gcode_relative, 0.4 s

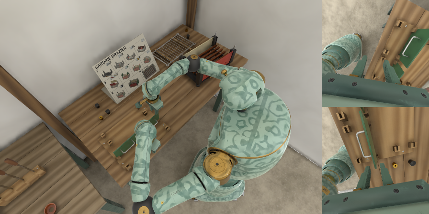R 502 42 962, -1 0 -100, 96 -27 -1, 26. L 403 254 989, 0 -1 -100, 99 -12 0, 44. Base. Camera 168 495 1912, 28 -44 -85, -87 -48 -4

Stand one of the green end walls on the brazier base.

T1 G91 G1 X-0.5 Y24.8 Z-1.6 A0.0 B0.0 C0.2 S25.9
